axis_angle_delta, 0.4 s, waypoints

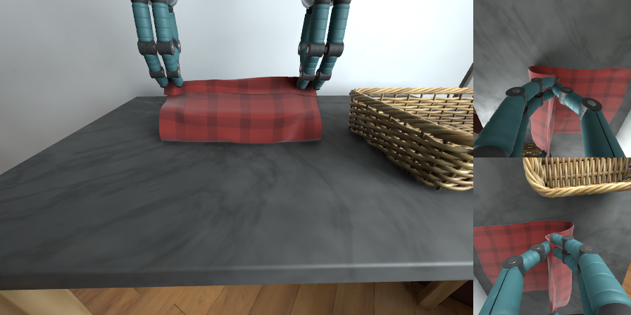R 496 -110 90, -1 0 -100, -100 1 1, 0, tips 0 -8 146, 12 6 147, -12 5 147. L 502 103 92, -1 -1 -100, 100 0 -1, 0, tips 0 9 146, 12 -5 147, -12 -4 147. Base. Head 0 32. Camera 186 0 136, 85 0 -52, 0 -100 0

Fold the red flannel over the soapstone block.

right position: 2.1 -0.1 -5.0; rotation: -0.24 -0.96 -0.11 0.5; gripper: 0.0; thumb: 0.0 1.7 -0.9; index: 0.0 -1.5 -0.7; middle: 0.0 -1.4 -0.7
left position: 2.0 0.1 -5.6; rotation: 0.14 -0.98 0.17 0.6; thumb: 0.0 -1.8 -0.9; index: 0.0 1.3 -0.7; middle: 0.0 1.4 -0.7
